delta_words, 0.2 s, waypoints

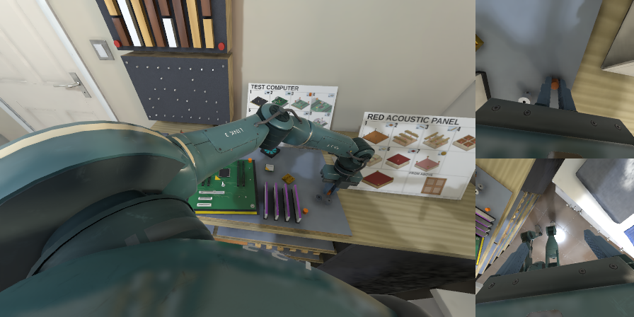R 388 236 -25, 0 100 0, 69 0 -72, 110. L 353 518 350, 0 100 0, 99 0 -16, 15. Base. Head 46 44. Camera 545, 0 70 71, 100 0 0

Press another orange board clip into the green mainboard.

L up 3 away 1 close 14 B500500500 E499500
